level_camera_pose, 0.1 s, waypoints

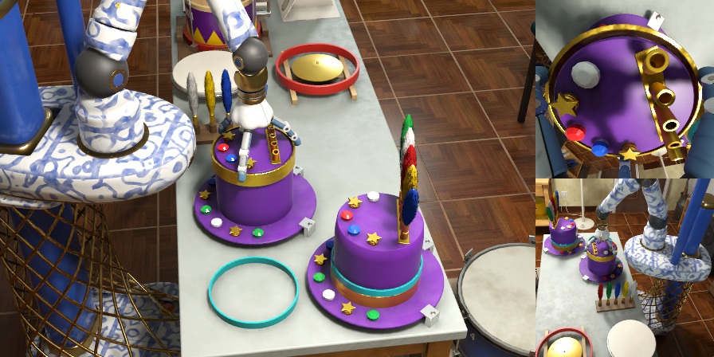R -56 1092 1414, -1 100 0, 72 0 -69, 142, tips 0 -103 132, 88 51 134, -88 51 134. Base. Camera 1260, -1 64 77, 100 2 0
R486773603499600500572500431142t500500500i500500500m500500500 B500500500

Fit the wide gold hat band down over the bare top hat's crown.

R486773604500600500572500431142t500506504i492496506m507495505
